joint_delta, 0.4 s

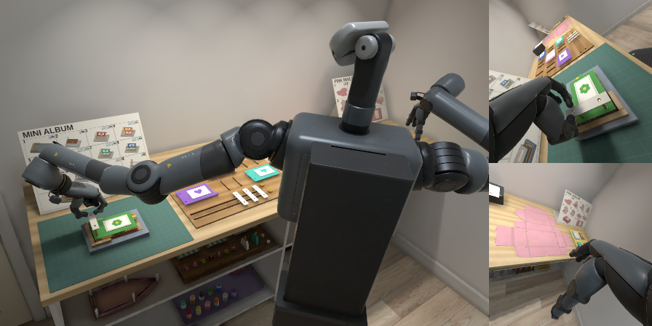R joints 27 79 -12 130 64 -82 50, 538 -281 338, 0 0 -100, 100 0 0, 96, tips 17 -13 122, 29 106 123, 6 107 125, -18 107 121. L joints -34 57 58 49 93 -101 -106, 54 742 79, 0 -1 -100, -82 58 -1, 6, tips 17 -30 108, 25 -60 109, 6 -45 63, -14 -43 56. Torso joints 720. Base. Camera -700 115 847, 84 15 -52, 21 -97 7

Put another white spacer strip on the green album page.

L506501495494497503497494t501494497i500506497m500500500r500501500 B500500500
